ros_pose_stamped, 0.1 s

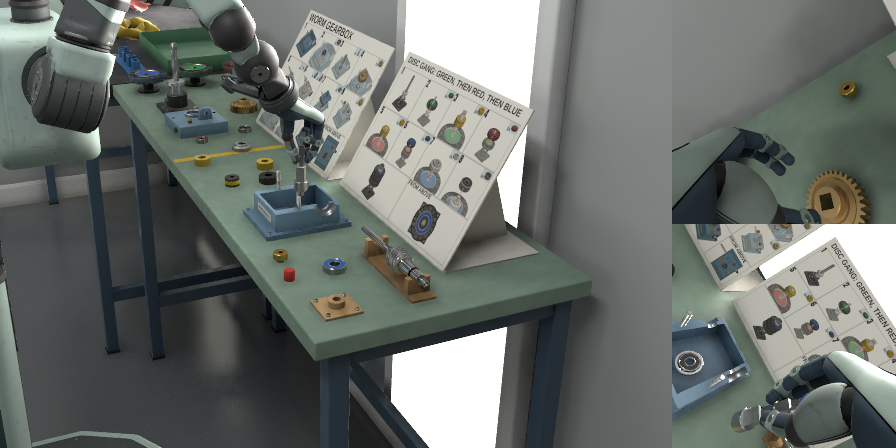R 431 -248 168, -2 0 -100, 96 27 -2, 5, tips 13 31 104, 20 49 105, 5 49 106, -8 36 48. L 603 544 81, 1 0 -100, -83 -56 0, 44, tips 12 -11 105, 20 -67 105, 5 -68 105, -9 -34 55. Base. Camera -105 -1570 695, 38 83 -42, 91 -41 1
right_pose: {position: {x: 0.4308, y: -0.2478, z: 0.1676}, orientation: {x: -0.603, y: -0.798, z: 0.006, w: 0.005}}
right_gripper: {position: 0.0053}
right_thumb: {thumb_x: 0.0127, thumb_y: 0.0312, thumb_z: 0.1044}
right_index: {index_x: 0.0195, index_y: 0.0486, index_z: 0.1048}
right_middle: {middle_x: 0.0054, middle_y: 0.0495, middle_z: 0.1059}
right_ring: {ring_x: -0.0082, ring_y: 0.0357, ring_z: 0.0482}
left_pose: {position: {x: 0.6026, y: 0.5442, z: 0.0812}, orientation: {x: 0.883, y: -0.469, z: 0.004, w: 0.000}}
left_gripper: {position: 0.0442}
left_thumb: {thumb_x: 0.0121, thumb_y: -0.0107, thumb_z: 0.1047}
left_index: {index_x: 0.0204, index_y: -0.0673, index_z: 0.1053}
left_middle: {middle_x: 0.0052, middle_y: -0.0677, middle_z: 0.1052}
left_ring: {ring_x: -0.0087, ring_y: -0.0339, ring_z: 0.0552}
base: {forward: 0.0000, left: 0.0000, turn_left: 0.000}

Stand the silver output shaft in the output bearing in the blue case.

right_pose: {position: {x: 0.4368, y: -0.2135, z: 0.1687}, orientation: {x: -0.534, y: -0.845, z: 0.003, w: 0.003}}
right_gripper: {position: 0.0000}
right_thumb: {thumb_x: 0.0121, thumb_y: 0.0365, thumb_z: 0.1026}
right_index: {index_x: 0.0192, index_y: 0.0472, index_z: 0.1044}
right_middle: {middle_x: 0.0052, middle_y: 0.0446, middle_z: 0.1039}
right_ring: {ring_x: -0.0082, ring_y: 0.0358, ring_z: 0.0481}
left_pose: {position: {x: 0.6027, y: 0.5442, z: 0.0811}, orientation: {x: 0.883, y: -0.469, z: 0.004, w: 0.000}}
left_gripper: {position: 0.0444}
left_thumb: {thumb_x: 0.0122, thumb_y: -0.0105, thumb_z: 0.1047}
left_index: {index_x: 0.0203, index_y: -0.0675, index_z: 0.1054}
left_middle: {middle_x: 0.0051, middle_y: -0.0678, middle_z: 0.1052}
left_ring: {ring_x: -0.0087, ring_y: -0.0339, ring_z: 0.0553}
base: {forward: -0.0002, left: 0.0002, turn_left: 0.000}
